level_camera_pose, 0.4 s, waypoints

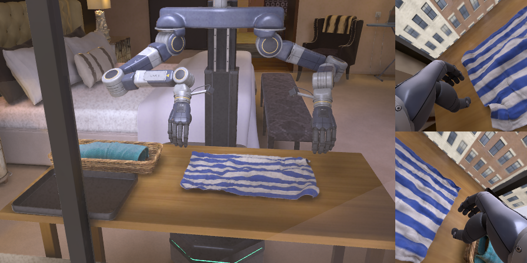R -52 511 1221, 0 100 -1, -10 -1 -100, 42, tips 15 18 124, 21 75 125, 4 75 125, -13 76 122, -28 77 109. L 406 511 1155, -1 100 -1, 18 1 98, 43, tips 15 -18 124, 21 -76 126, 4 -76 125, -13 -76 122, -28 -78 109. Base. Camera 617, 0 36 93, 100 1 0
R487628555500600499490499400042t500500500i500500500m500500500r500500500l500500500 L602628539499600499518501598043t500500500i500500500m500500500r500500500l500500500 B500500500

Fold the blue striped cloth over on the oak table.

R495646543500600498486498401042t500499500 L593646529499600498514502599043
